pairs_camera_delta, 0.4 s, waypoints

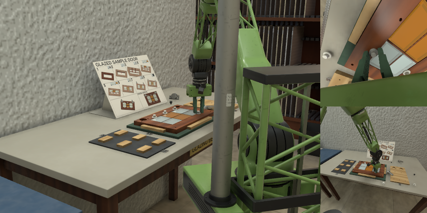R 183 33 1785, 0 97 25, -96 6 -26, 23. Base. Camera 497, 0 -97 -25

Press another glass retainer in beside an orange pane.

position x=+0 y=-29 z=-7 rotation rx=+0.1 ry=+0.0 rz=+0.0 | base forward=+0 left=+0 turn_left=+0.0
